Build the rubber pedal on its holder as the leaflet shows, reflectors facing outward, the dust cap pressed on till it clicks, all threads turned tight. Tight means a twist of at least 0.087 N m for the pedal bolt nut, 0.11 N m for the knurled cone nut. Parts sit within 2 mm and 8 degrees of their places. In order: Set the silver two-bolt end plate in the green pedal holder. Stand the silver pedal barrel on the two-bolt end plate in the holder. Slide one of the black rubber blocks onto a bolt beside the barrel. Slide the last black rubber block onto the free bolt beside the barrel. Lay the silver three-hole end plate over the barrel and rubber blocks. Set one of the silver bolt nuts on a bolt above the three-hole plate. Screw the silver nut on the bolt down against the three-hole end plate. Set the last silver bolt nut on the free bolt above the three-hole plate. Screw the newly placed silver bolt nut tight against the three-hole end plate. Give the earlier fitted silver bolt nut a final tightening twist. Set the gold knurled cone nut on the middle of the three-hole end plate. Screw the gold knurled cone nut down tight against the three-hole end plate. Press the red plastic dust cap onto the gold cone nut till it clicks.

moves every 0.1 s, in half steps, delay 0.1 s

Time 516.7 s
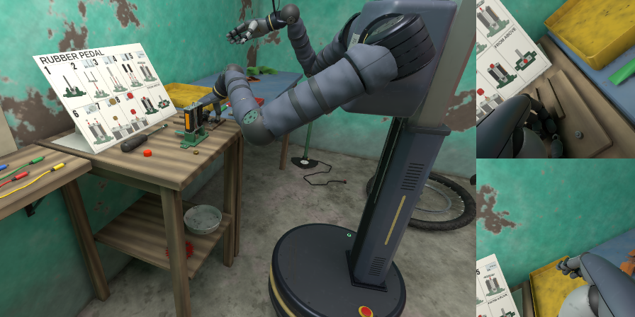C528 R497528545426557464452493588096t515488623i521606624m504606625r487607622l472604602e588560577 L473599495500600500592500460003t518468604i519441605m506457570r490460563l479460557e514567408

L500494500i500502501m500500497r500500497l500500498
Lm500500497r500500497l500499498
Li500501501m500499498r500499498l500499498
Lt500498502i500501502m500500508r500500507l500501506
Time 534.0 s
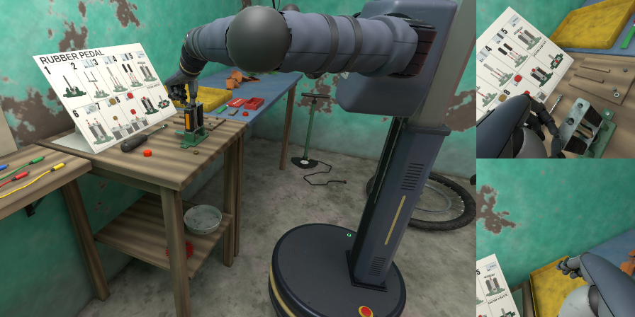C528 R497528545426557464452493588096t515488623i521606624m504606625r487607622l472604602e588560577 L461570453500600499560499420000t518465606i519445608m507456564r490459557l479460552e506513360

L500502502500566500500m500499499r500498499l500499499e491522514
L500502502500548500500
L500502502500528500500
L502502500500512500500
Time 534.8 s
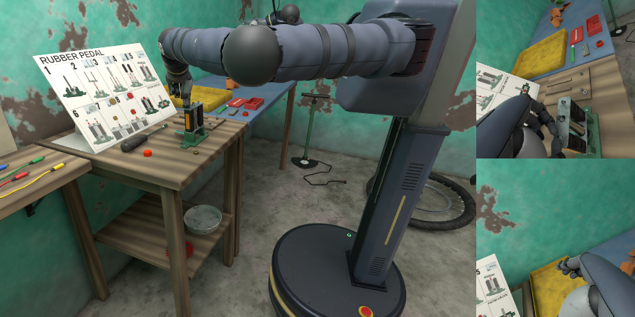C528 R497528545426557464452493588096t515488623i521606624m504606625r487607622l472604602e588560577 L461570453500600500512500401000t518465606i519445608m507455563r490457556l478458551e505518363

L500502498500466500500t500501500i500499500
L500502498498446500500t500502500i500498500
L501500496500434500500t501504501i500497500e509460486
L501500496500428502500t501504501i500497500e506472490
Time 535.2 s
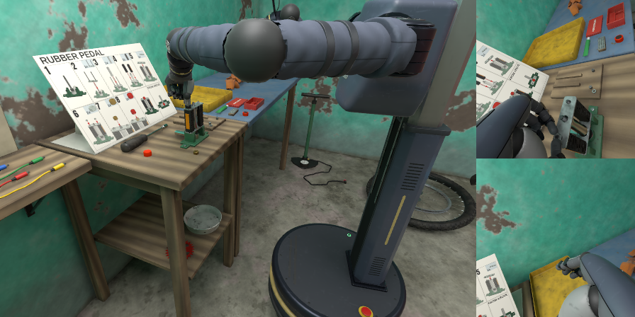C528 R497528545426557464452493588096t515488623i521606624m504606625r487607622l472604602e588560577 L461571453501600499536499407002t517466606i519444608m507455563r490457556l478458551e506516361

L501498498500426502500t500501500
L502498500500420500500t500499500
L500500500500416500500i500498500m500501503r500502502l500501502
L500500500500412500500m500502507r500501504l500501503
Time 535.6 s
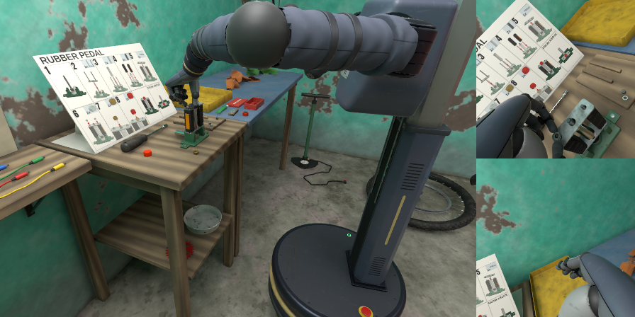C528 R497528545426557464452493588096t515488623i521606624m504606625r487607622l472604602e589560577 L462571452500600500580499441006t518469606i519441608m507455563r490457556l478458551e506511361

L502500500500406500500m500502507r500502507l501502506e476492563
L503500497500404500500i499499500m500500506l501501504
L504500499498406500500m500500505r500500503l500500503
L504500501498416499500r500500502l500500502e482502577
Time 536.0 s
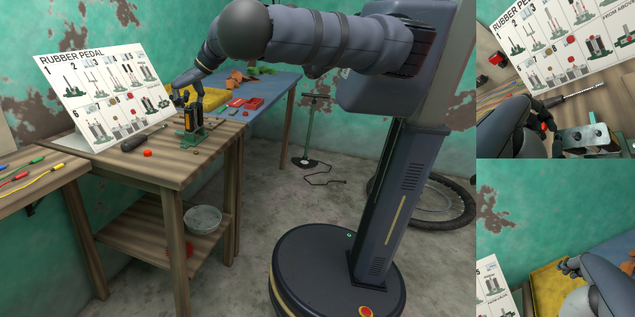C528 R497528545426557465452493588096t515488623i521606624m504606625r487607622l472604602e588560577 L462571452500600501600500506005t518468607i518439608m507457570r490459562l478460556e501510373

L504500501498430499500r500500502
L502500500498452499500
L502500500500472498500r500501501l501500501
L501500498500486500500r500501501
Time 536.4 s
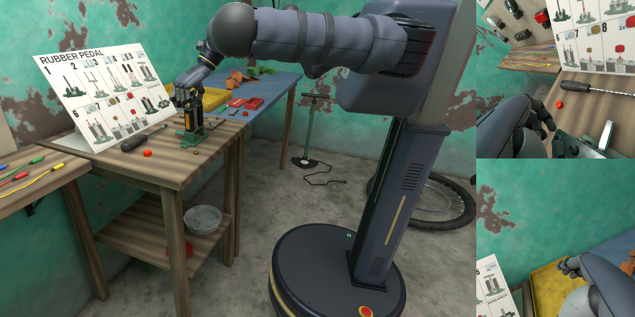C528 R497528545426557464452493588096t515488623i521606624m504606625r487607622l472604602e588560577 L462570452500600500584500555005t518468607i518438608m507457574r490459565l478460558e498512387

hold
Ll500501501
hold
Lt500495500i501505500
L500500500
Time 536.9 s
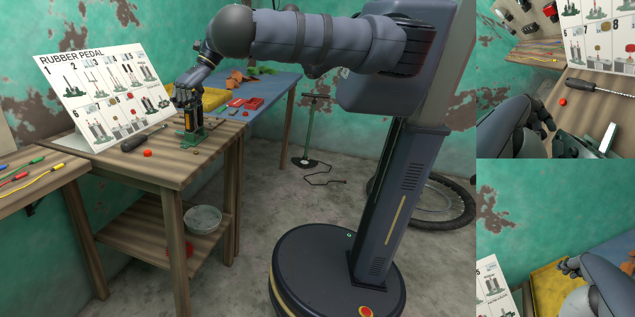C528 R497528545426557464452493588096t515488623i521606624m504606625r487607622l472604602e588560577 L462570452499600500580500560005t518468607i518438608m507457574r490460566l479461560e498512388

L500500500500502498500t500501500i501505500
Li500505500
L498500500500502500500t500501499i500501499
Lt500497498i500502498m500500499r500500499l500499499
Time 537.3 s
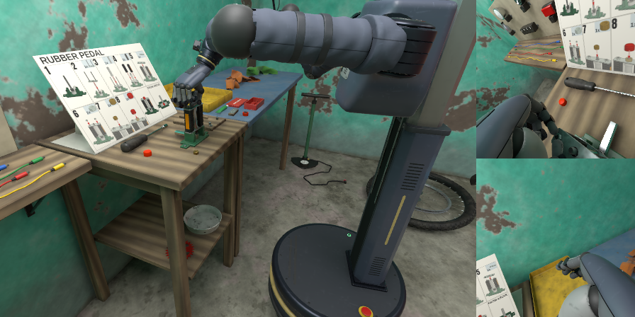C528 R497528545426557464452493588096t515488623i521606624m504606625r487607622l472604602e588560577 L462570452500600500581500559002t518467607i519444608m507457574r490460566l479461560e498512388

L500500500500504500500t500495498i501503498m500500497r500500497l501500497
L500500500500506500500t500497499l501499497
L500500500500516500500t500497499m500500497r500500497
L500502500500542500500t500496499i500504499m500500497r500500497l500500498e506488466
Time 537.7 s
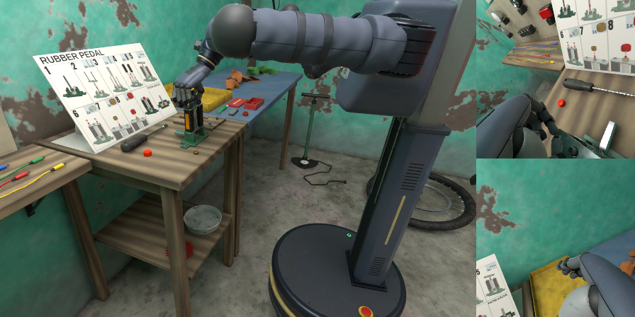C528 R497528545426557464452493588096t515488623i521606624m504606625r487607622l472604602e588560577 L462570452500600500583500556000t518466606i519445607m507457571r490460563l479460557e498512388

L498502500500568500500m500500497l500500498
L498502500502592500500i501504498m500500497r500499497l500500498
L496502501502606500500e525500409
L498502500500606500500t501496498i501505497m500500497r500499498l500499498
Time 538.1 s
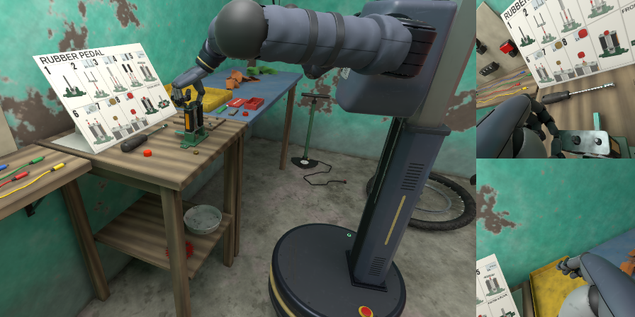C528 R497528545426557464452493588096t515488623i521606624m504606625r487607622l472604602e588560577 L462570452500600500600500502000t517465606i519445608m507457567r490460560l479460554e501511376

L498502500500600500500e526494436
L499502502502590500500m500499498r500499498l500499498
L499502502502578500500
L499502502502572500500
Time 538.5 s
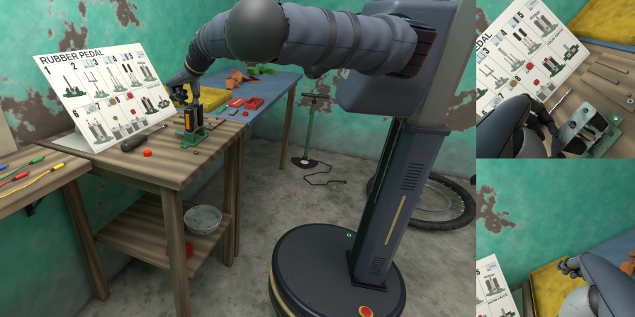C528 R497528545426557464452493588096t515488623i521606624m504606625r487607622l472604602e588560577 L461570453500600499576499435000t518466606i519445607m507456564r490459557l478459552e506510362

L499502502502572500500i501504498m500499498r499499499l500499499
L499500502500572500500
L500500502500566500500
L500502500502550500500
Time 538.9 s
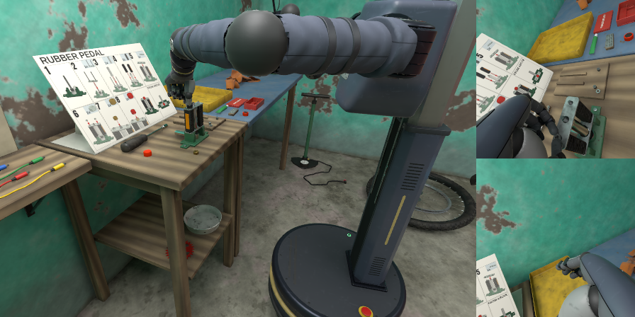C528 R497528545426557464452493588096t515488623i521606624m504606625r487607622l472604602e588560577 L461570453500600499532499405001t518466606i519445608m507455562r490458556l478458551e506514361

L500502500502532500500
hold
L500502500500504500500
hold
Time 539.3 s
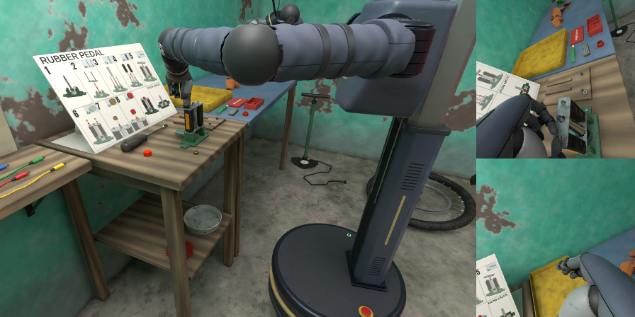C528 R497528545426557464452493588096t515488623i521606624m504606625r487607622l472604602e588560577 L461570454501600500512500401001t518465606i519445608m507455562r490458556l478458551e505518363

hold
L500502498498494500500t500497499i500503499
L500502498498486500500t500499500i500501500
L500502498500466500500t500501500i500499500
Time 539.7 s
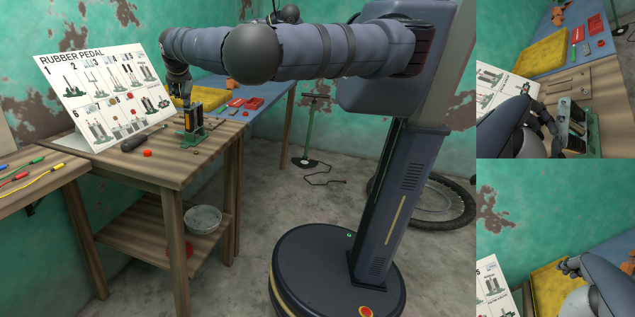C528 R497528545426557464452493588096t515488623i521606624m504606625r487607622l472604602e588560577 L461570453501600499515499401001t518465606i519445608m507455562r490458556l478458551e505518363

L499502496500446500500t500503500i500497500
L501502496500434502500t501504501i500496500
L501500498500430502500t500502500
L502498500500426500500t500499500
